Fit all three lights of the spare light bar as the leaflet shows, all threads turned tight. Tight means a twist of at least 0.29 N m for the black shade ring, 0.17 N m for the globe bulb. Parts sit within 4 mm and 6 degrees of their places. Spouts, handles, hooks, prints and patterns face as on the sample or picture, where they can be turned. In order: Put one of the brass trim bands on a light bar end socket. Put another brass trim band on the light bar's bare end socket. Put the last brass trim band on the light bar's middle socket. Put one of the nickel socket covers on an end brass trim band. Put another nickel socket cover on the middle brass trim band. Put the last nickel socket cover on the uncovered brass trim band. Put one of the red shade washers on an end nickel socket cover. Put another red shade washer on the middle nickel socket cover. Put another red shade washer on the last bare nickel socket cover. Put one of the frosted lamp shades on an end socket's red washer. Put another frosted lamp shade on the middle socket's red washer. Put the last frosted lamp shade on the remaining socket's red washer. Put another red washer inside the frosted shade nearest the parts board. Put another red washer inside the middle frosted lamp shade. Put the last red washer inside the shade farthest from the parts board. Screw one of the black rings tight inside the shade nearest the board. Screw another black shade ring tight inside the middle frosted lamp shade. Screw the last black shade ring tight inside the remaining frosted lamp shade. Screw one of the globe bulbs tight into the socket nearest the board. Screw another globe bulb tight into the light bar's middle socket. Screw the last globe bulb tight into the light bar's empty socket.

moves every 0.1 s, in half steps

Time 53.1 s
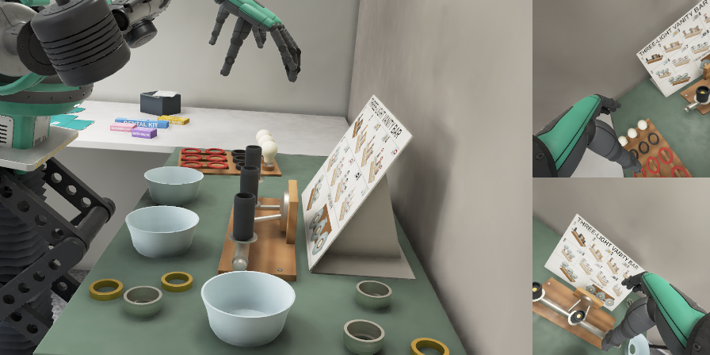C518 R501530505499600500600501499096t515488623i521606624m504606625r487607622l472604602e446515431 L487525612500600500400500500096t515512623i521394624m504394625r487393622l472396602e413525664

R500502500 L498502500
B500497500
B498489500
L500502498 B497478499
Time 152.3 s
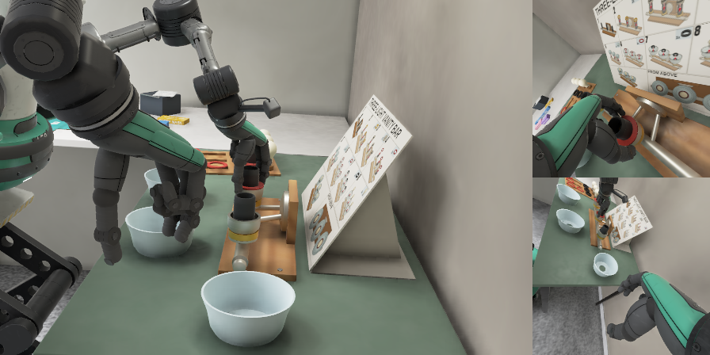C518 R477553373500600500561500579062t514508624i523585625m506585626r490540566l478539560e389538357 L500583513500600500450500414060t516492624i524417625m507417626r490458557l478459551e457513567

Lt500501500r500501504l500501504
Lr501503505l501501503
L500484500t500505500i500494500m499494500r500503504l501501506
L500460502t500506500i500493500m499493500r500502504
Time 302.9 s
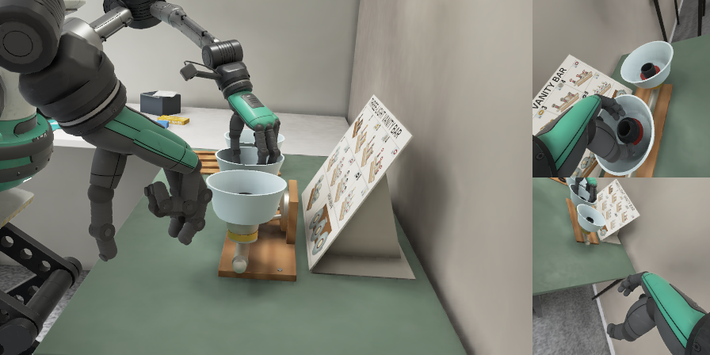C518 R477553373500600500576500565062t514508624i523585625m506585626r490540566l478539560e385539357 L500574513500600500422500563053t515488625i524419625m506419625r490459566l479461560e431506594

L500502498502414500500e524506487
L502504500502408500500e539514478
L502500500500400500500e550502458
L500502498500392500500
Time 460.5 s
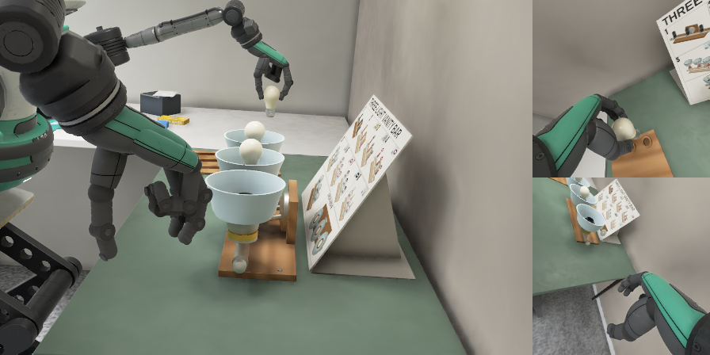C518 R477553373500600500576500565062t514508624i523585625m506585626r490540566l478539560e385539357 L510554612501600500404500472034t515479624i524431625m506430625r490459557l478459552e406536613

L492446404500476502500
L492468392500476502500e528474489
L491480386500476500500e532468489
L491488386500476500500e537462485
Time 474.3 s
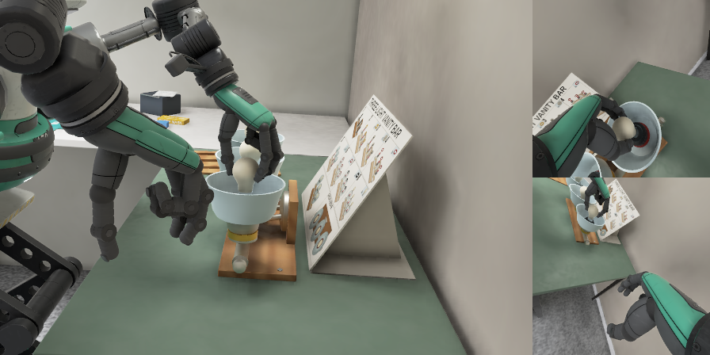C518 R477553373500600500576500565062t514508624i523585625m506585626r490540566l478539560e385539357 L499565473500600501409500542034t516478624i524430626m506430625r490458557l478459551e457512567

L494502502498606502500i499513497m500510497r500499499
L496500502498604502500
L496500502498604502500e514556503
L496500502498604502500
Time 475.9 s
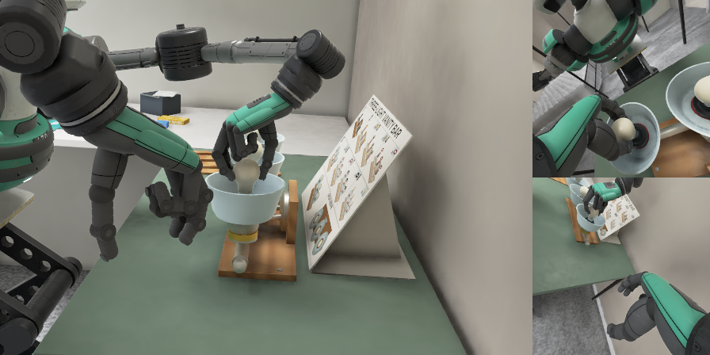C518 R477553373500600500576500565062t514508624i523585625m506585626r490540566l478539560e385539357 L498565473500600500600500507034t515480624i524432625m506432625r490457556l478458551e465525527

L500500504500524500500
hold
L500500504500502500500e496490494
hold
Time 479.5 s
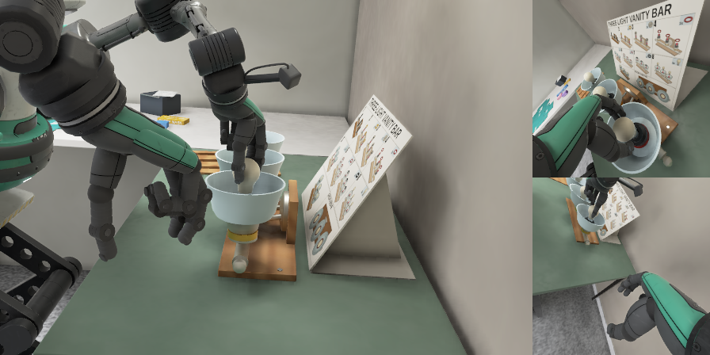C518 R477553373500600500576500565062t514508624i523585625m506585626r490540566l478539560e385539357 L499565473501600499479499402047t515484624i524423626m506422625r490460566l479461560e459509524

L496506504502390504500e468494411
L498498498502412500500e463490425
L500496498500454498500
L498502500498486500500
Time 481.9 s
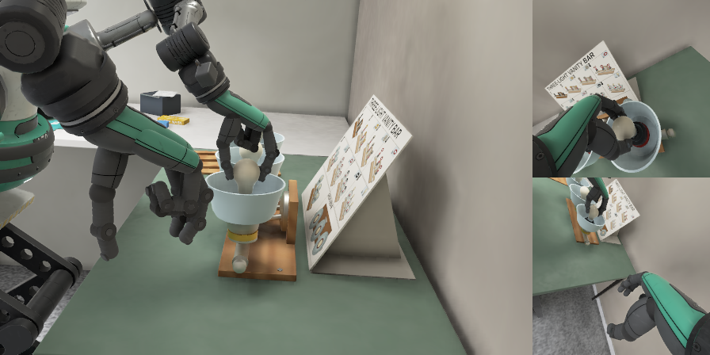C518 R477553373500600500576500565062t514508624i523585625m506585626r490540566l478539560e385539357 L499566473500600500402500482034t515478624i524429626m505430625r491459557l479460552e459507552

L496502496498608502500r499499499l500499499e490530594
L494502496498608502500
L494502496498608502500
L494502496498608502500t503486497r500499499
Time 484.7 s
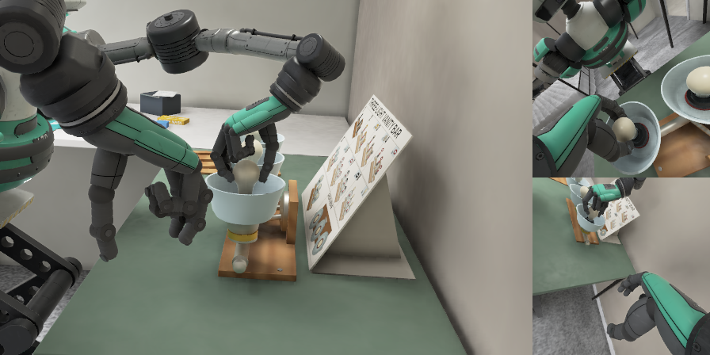C518 R477553373500600500576500565062t514508624i523585625m506585626r490540566l478539560e385539357 L498566472500600500600500500037t515482624i525430626m506430625r490457556l478458551e463522524

L498500502500476500500t501502500i500497500m500498500e509508530
L500502500500444500500t501504500i500494500m500494500r500500501l500500501e513508564
L500502500502412500500t500504500i500494500m500494500r500502503l501502503
L500500502500394500500t500502500i499496500m500495500r500501503l501503504e507508624
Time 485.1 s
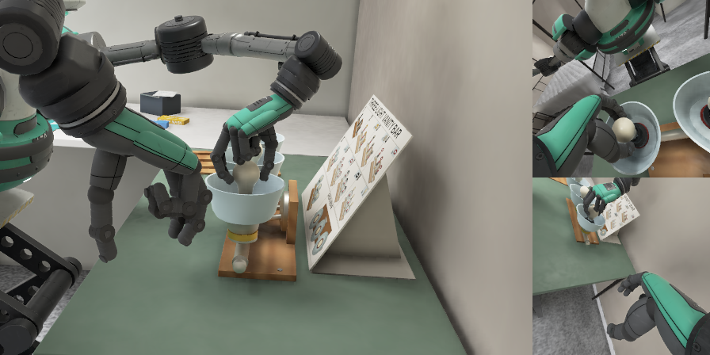C518 R477554373500600500576500565062t514508624i523585625m506585626r490540566l478539560e385539357 L499566472500600501593499536046t516486624i524424626m506425625r490458558l478458552e466523536

L498498502500392500500t500499500r500502506l500501504
L498500502498390500500t500498500r500501504l500500503e483484617
L498500500498390500500r500500503l500500503
L498502500498390500500t499499500r500500502e460448590
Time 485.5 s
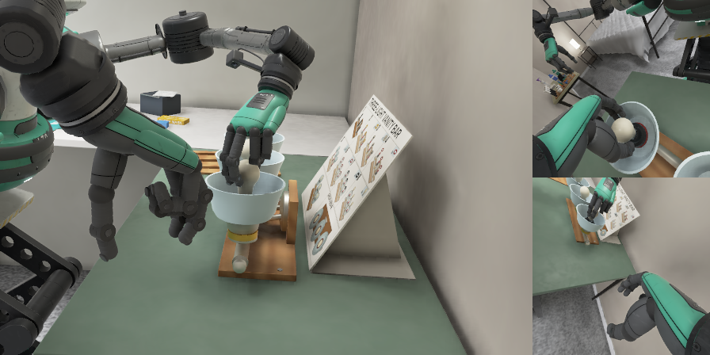C518 R477553373500600500576500565062t514508624i523585625m506585626r490540566l478539560e385539357 L499566473500600501541499591047t516485624i524423626m506423625r490459563l478460557e463521560

L498502500498392500500r500500502
L498500500498394500500r500500502l500500501e447414538
L498504500500396500500r500500502
L500502500500398500500e433376467
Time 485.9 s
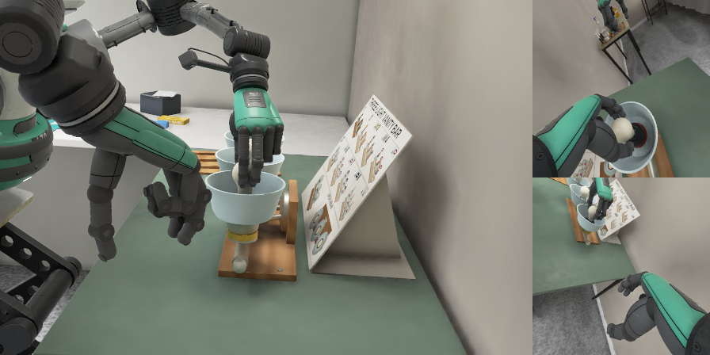C518 R477554373500600500576500565062t514508624i523585625m506585626r490540566l478539560e385539357 L498566473499600501468499595047t515485624i524423626m506423625r490459566l478460559e453505568

L500500498500400500500
L498500500502402500500l501501501e409368388
L498502502502400500500e415400377
L502502504502398498500e444446398
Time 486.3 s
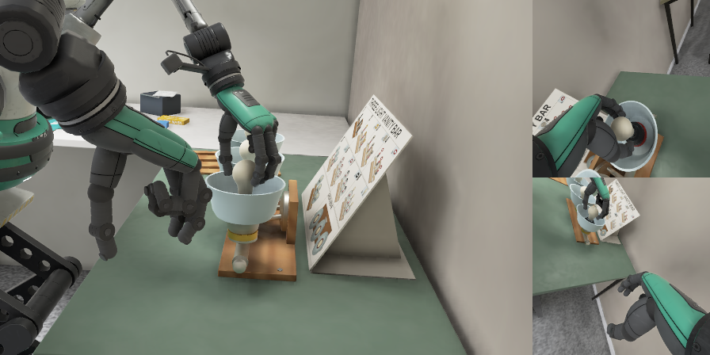C518 R477553373500600500576500565062t514508624i523585625m506585626r490540566l478539560e385539357 L498566472499600500414499551047t515484624i524423626m506423625r490459566l479461560e436480549

L502504502502394498500e487490428
L504502500502392500500e524518449
L502502500502390500500e550538456
L500502498502390500500e566554457
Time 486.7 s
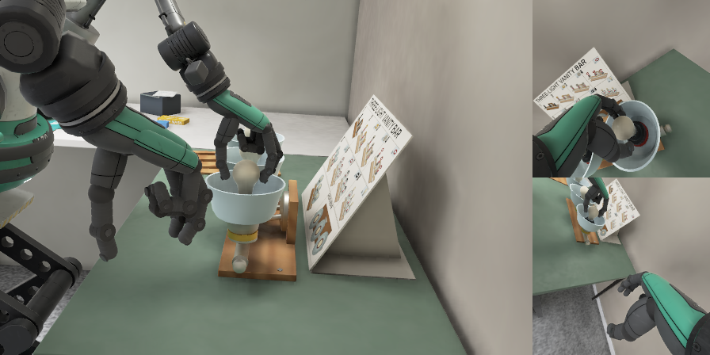C518 R477553373500600500576500565062t514508624i523585625m506585626r490540566l478539560e385539357 L499566473500600499402500478047t515484624i524423626m506422625r490459566l479461560e439482537

L498502498502390500500e572570455
L498504498502392502500e574586455
L498506500502392502500e570598457
L500504500502390502500e560606460
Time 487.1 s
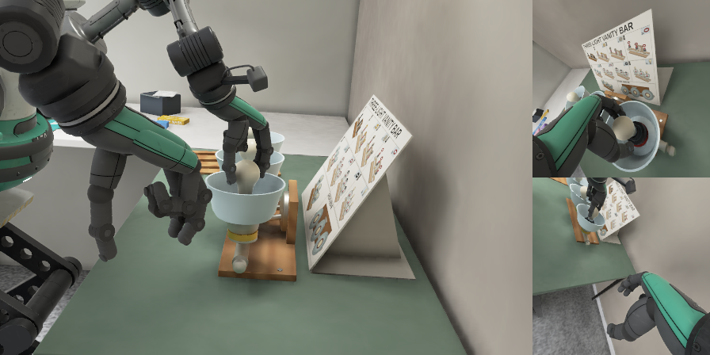C518 R477553373500600500576500565062t514508624i523585625m506585626r490540566l478539560e385539357 L499566472501600499445500416047t515484624i524423626m506422625r490459566l479461560e453498528

L498504502502390502500
L496508504502390504500e501542434
L496506502502392504500e471506423
L498500498500416500500e469496433
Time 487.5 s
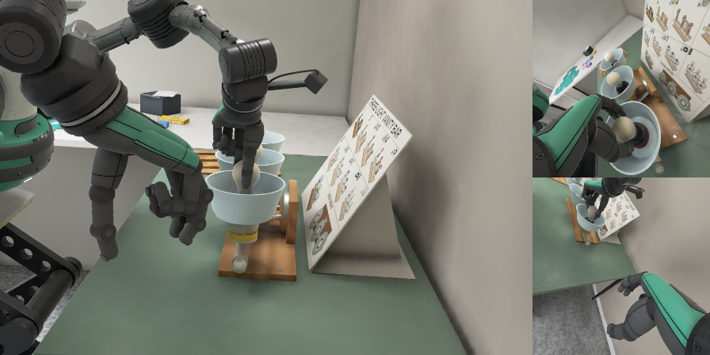C518 R477553373500600500576500565062t514508624i523585625m506585626r490540566l478539560e385539357 L498566473499600501520501402047t515484624i524423626m506422625r490459566l479461560e456509515

L500496498498456498500
hold
hold
hold
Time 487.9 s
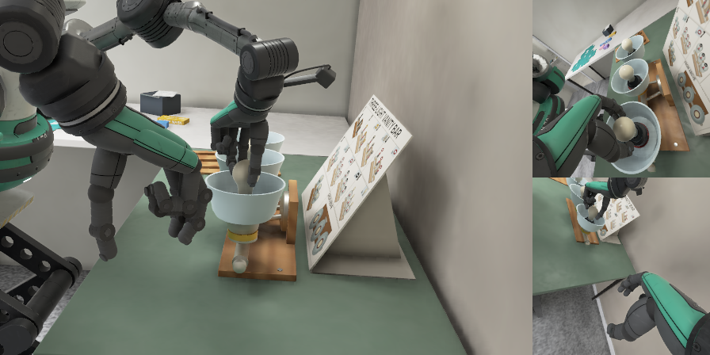C518 R477553373500600500576500565062t514508624i523585625m506585626r490540566l478539560e385539357 L499566473500600500539500408047t515484624i524423626m506422625r490459566l479461560e454509511

hold
L500504502500504502500t500497500i500503500m500502500
L500502504t500495500i500505500m500504500
L500502504500506500500i500506500m500504500
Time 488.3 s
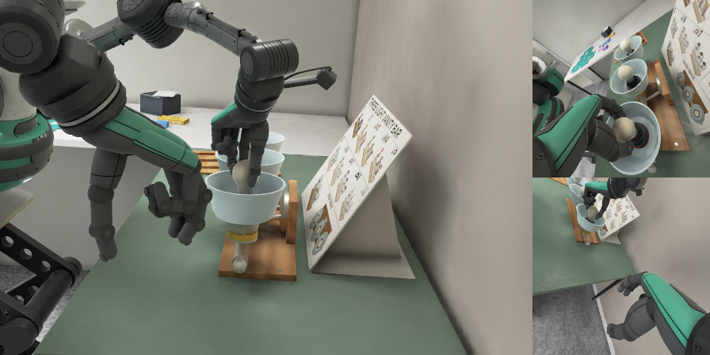C518 R477553373500600500576500565062t514508624i523585625m506585626r490540566l478539560e385539357 L499566473499600500537500407042t515482624i524425626m506424625r490459566l479461560e454509511

L500502502500506500500t500499500i500506500m500504500
L500502500500506500500t500501500i500506500m500504500e502500506
L500502500500508500500i500506500m500504500e502500508
L498502500500516500500i500501499m500504500e504498512
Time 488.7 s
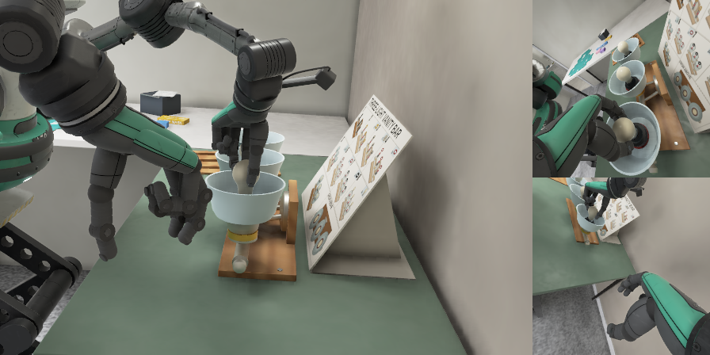C518 R477553373500600500576500565062t514508624i523585625m506585626r490540566l478539560e385539357 L499566473499600500533500406038t515483624i524431626m506429625r490459566l479461560e454509512

L500502500500528500500i500500499m500504500e507496518
L500502500500556500500m500504500e516496541
L500502500500586500500t500493499i500505499m500502499r500500499e525502565
L500502500498604500500t501487498i499508499m500504498r500500497l500500498e531514585
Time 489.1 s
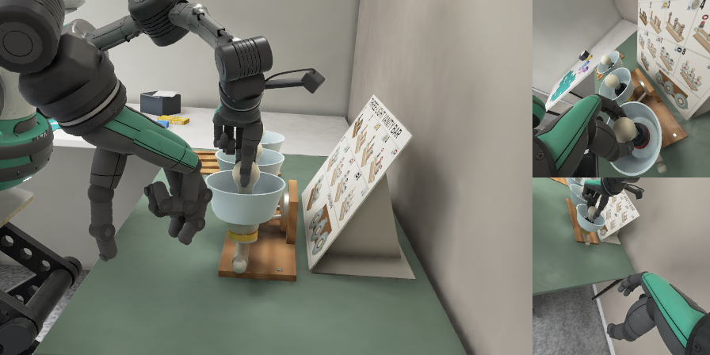C518 R477553373500600500576500565062t514508624i523585625m506585626r490540566l478539560e385539357 L498566473499600500495500400036t515482624i524430625m506432625r490459566l479461560e458509520

L502502498498608498500t501482497i499511498m500506497l501500497
L500500498498608498500i498511498m500507498r500500497e499472580
L498500498498606498500i499512497m500508498r500500497l501499497
L498502498500606500500
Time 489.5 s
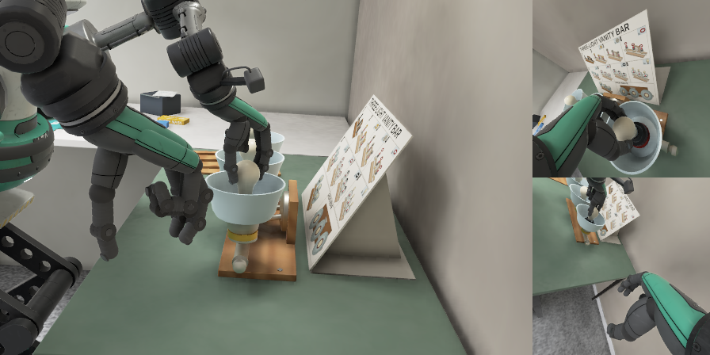C518 R477553373500600500576500565062t514508624i523585625m506585626r490540566l478539560e385539357 L499566473500600500427500432033t515479624i524430626m506432625r490459562l479461556e459506538

L498502498500606500500r500500497l500500498
L496502498498608500500i498513497l500500498
L496502498498608502500r499500497l500500498
L494502498498608502500e488530595
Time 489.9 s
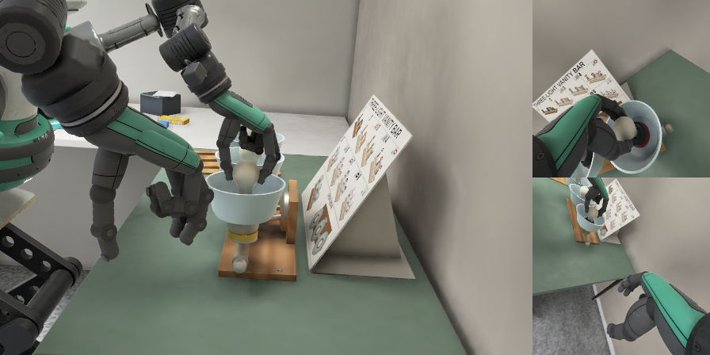C518 R477553373500600500576500565062t514508624i523585625m506585626r490540566l478539560e385539357 L499566473500600500400500502033t515479624i525430626m506432625r490460559l479460553e459510558

L494502498498608502500t502485497r500499498l500499498
L492502498498606502500
L492502498498606502500e496550550
L492502498498606502500t502486497r499499499l500499499e503554530
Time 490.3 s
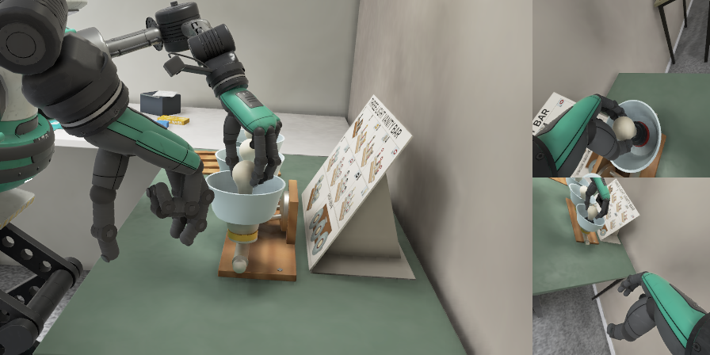C518 R478553373500600500576500565062t514508624i523585625m506585626r490540566l478539560e385539357 L500566473500600501429499570033t514478624i525430626m506431625r490459557l479459552e457519572

L492502500498604502500e510558512
L492502500498604502500e520556487
L494502500498606504500t504486497i498514496m500510496r500499499e527550463
L494502502500608504500
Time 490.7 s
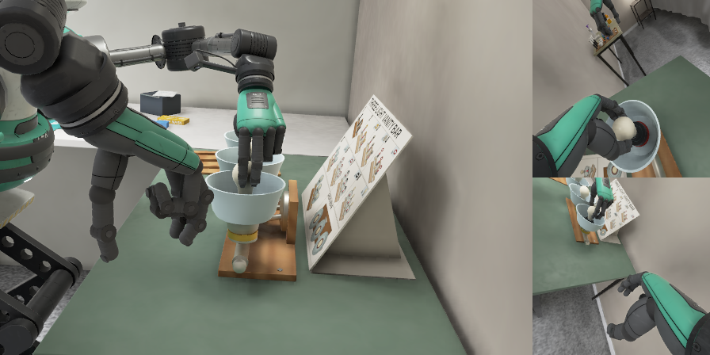C518 R477554373500600500576500565062t514508624i523585625m506585626r490540566l478539560e385539357 L500567473501600500495500600033t514479624i525430626m506431625r490458556l478458551e461530570

L494502502500608504500
L492500502500608504500e528516407
L492502504500608504500e522496395
L494500504500610502500e513484385
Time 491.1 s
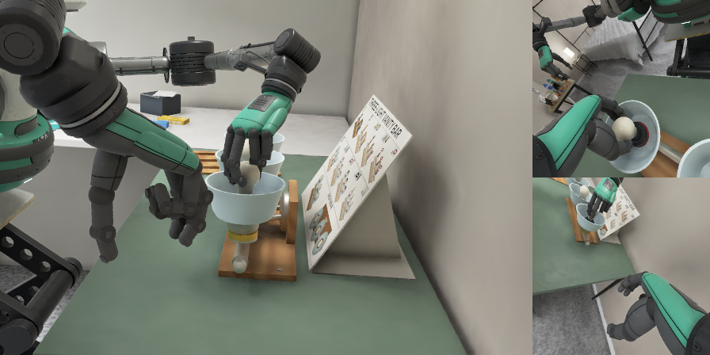C518 R477554373500600500576500565062t514508624i523585625m506585626r490540566l478539560e385539357 L499567472501600500566500575033t514479624i524431626m506432625r490457556l478458551e467535552

L496500506502606502500
L496500506502586502500
L496500506502562502500e495482426
L496502506502548502500t504484497m500508498e488460446
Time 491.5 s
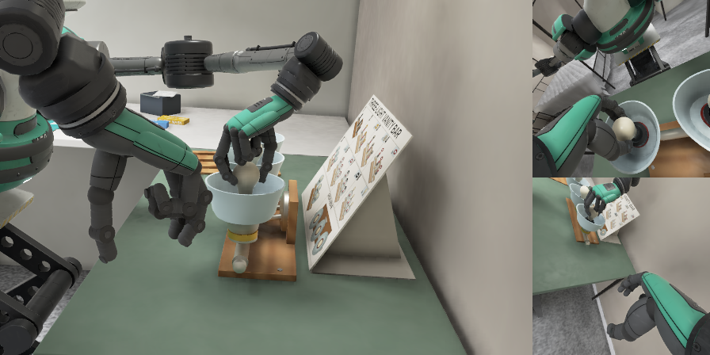C518 R477554373500600500576500565062t514508624i523585625m506585626r490540566l478539560e385539357 L499567472501600499596500527033t515480624i524431625m506432625r490457556l478458551e467532533

L496502506502546502500e482438445
L498500506502540502500e476434445
L500500506502524500500
L502500506
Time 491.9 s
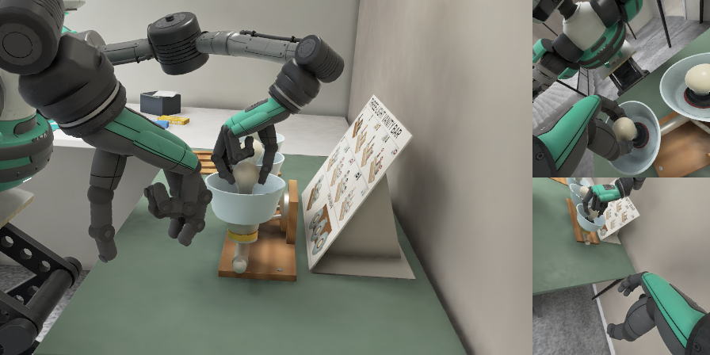C518 R477554373500600500576500565062t514508624i523585625m506585626r490540566l478539560e385539357 L498567472500600499600500496033t515481624i524432625m506433625r490457556l478458551e463522524

hold
hold
L500500506502496502500t502488498i498508498m500504498
L500500506502494502500t501496500i500502500m500501500
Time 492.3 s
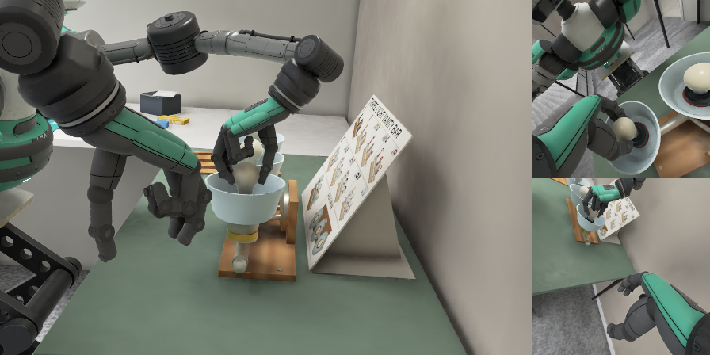C518 R477553373500600500576500565062t514508624i523585625m506585626r490540566l478539560e385539357 L498567472500600499600500496033t515481624i524432625m506433625r490457556l478458551e463522523

L500500506502492502500t500501500i500499500m500499500
L500500506502492500500t501501500i500499500m500499500
L500500504502486500500t501502500i500499500m500499500e505506514
L500500502500474500500t501502500i500498500m500498500
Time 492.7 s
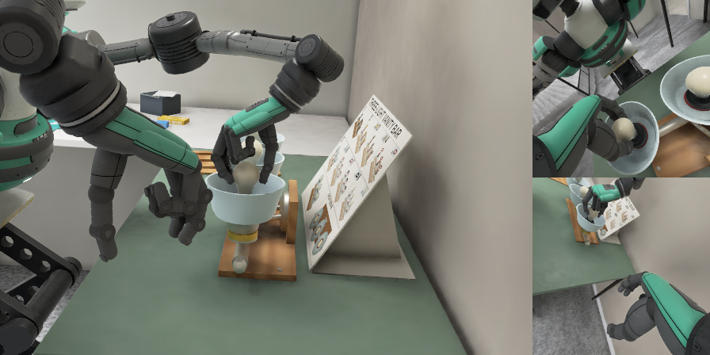C518 R477553373500600500576500565062t514508624i523585625m506585626r490540566l478539560e385539357 L499567473500600500600500502038t514483624i524430626m506430626r490457556l478458551e464522525

L500502502500442502500t501505500i500493500m500493500r500501502l500501501e515516563
L500502502500412502500t500503500m501491499r500501504l500501504
L500502502500396502500t501500500m501494500l500501503
L498500502500392500500t500498500m500498500r500501506l501501505
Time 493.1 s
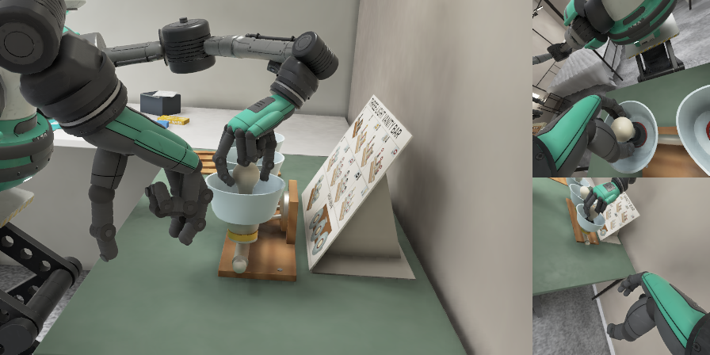C518 R477553373500600500576500565062t514508624i523585625m506585626r490540566l478539560e385539357 L499567473500600500585500553049t515486624i524423626m506422625r490458559l478460554e466524543

L498498500500390500500l500500503
L498500500500390502500r500501505l500500503
L498502500498390502500r500500502
L498502500498390500500r500500502l501500501e455438568
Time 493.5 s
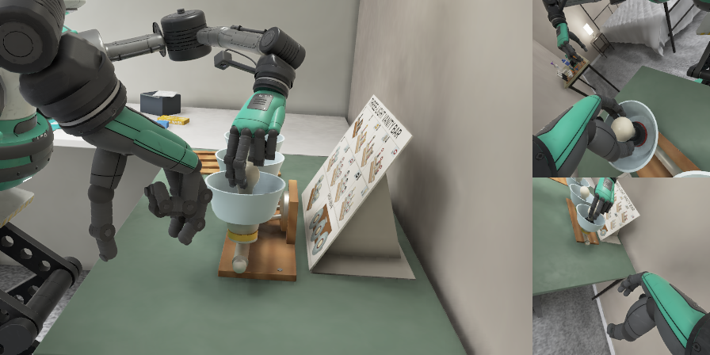C518 R477553373500600500576500565062t514508624i523585625m506585626r490540566l478539560e385539357 L499567473500600501524499597047t515484624i524423626m506422625r490460565l478460558e461520564

L498500500500394500500l501500501
L498500500500398500500e446400510
L498504500500402500500l500501501
L498504500500404500500e434376443
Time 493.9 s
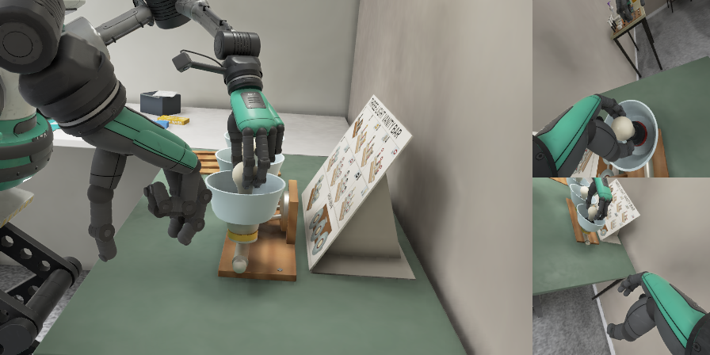C518 R477554373500600500576500565062t514508624i523585625m506585626r490540566l478539560e385539357 L498567473500600501453499588047t515484624i524423626m506422625r490460566l479460559e451501567

L500500500500406500500
L500500502500406500500
L500502502502402500500e454442410
L502504500502398500500e493486432
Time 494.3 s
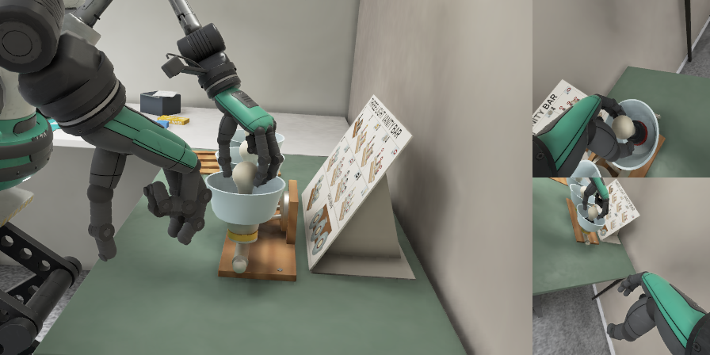C518 R477553373500600500576500565062t514508624i523585625m506585626r490540566l478539560e385539357 L498566473499600500408499540047t515484624i524423626m506422625r490460566l478461559e438481549

L504504500502392500500e528518449
L502502500502390500500e548538452
L500502498502390500500e562558452
L498502498502392500500e568574449
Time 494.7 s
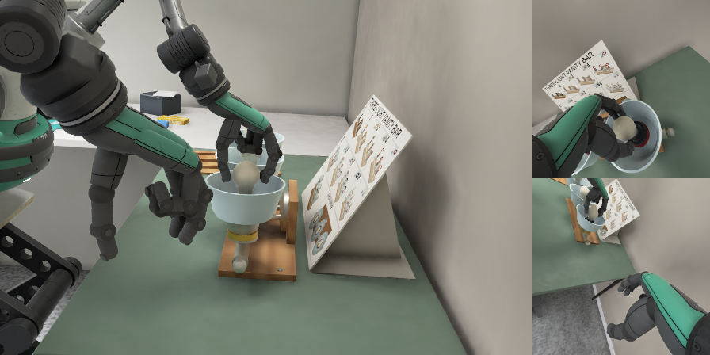C518 R477553373500600500576500565062t514508624i523585625m506585626r490540566l478539560e385539357 L499566473500600500403500474047t515484624i524423626m506422625r490460566l478461559e446488539

L498502498502390502500e558574442
L498504500500390502500e552580440
L498504498500390502500e550594446
L498506502502390502500
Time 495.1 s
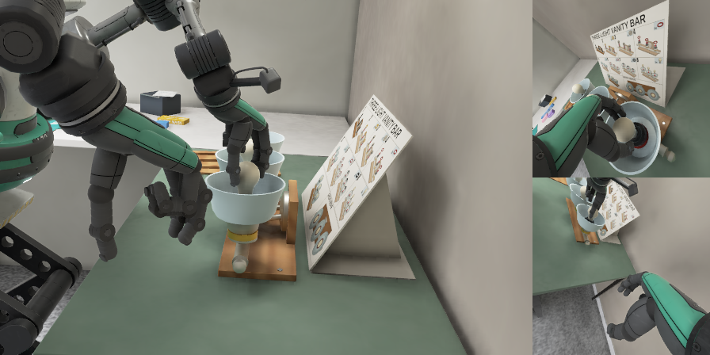C518 R477553373500600500576500565062t514508624i523585625m506585626r490540566l478539560e385539357 L499566473501600499457500410047t515484624i524423626m506422625r490460566l478461559e457505528

L498506504502390504500e501538430
L496506502502392504500e473502421
L496500500500406502500e467490423
L498498498500444500500
